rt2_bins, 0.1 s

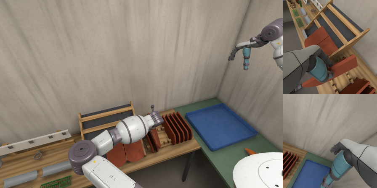R 723 -381 764, 0 0 -100, 100 0 0, 119, tips 21 -14 152, 30 130 154, 6 130 155. L 675 200 303, 42 -45 -78, -7 -88 47, 7, tips 22 -40 153, 32 -67 154, 6 -68 155. Base. Camera -31 324 1182, 79 -7 -61, -13 -99 -5

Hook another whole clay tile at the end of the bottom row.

0 128 128 128 128 128 128 0 128 128 128 128 128 128 128 128 128 119 145 126 125 124 127 255 128 128 128 128 128 128 128 128 128 128 128 128
